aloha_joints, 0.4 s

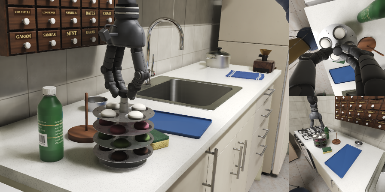R joints -38 142 50 125 -64 30 -152, 615 -214 1105, 0 1 -100, 78 -62 -1, 20, tips 0 -22 176, 15 21 178, -15 20 178. Torso joints 642. Camera 501 608 1307, 7 -96 -25, -100 -9 4
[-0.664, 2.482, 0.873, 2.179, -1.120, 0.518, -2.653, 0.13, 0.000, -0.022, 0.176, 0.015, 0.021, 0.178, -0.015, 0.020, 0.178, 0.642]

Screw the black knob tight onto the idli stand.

[-0.699, 2.471, 0.922, 2.172, -1.165, 0.508, -1.859, 0.03, 0.000, -0.013, 0.173, 0.015, 0.013, 0.176, -0.015, 0.012, 0.176, 0.641]
